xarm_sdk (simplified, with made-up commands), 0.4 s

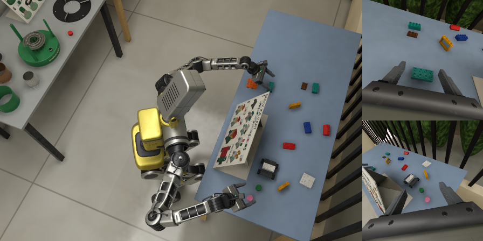R 334 -436 257, 79 21 -57, 26 -97 0, 82. L 669 232 56, 71 -41 -57, -50 -87 0, 84. Base. Camera 33 -772 1914, 3 42 -91, 98 -17 -4
right.set_servo_cartesian([334.0, -436.0, 256.8, -179.8, -54.9, 15.0])
right.set_gripper_position(635)
left.set_servo_cartesian([669.1, 232.1, 55.9, 179.9, -55.1, -29.8])
left.set_gripper_position(649)
base.move(0.0, 0.0, 0.0)

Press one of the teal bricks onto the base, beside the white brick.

left.set_servo_cartesian([671.2, 223.4, 32.7, 180.0, -54.4, -29.0])
base.move(-0.2, 0.0, 0.0)
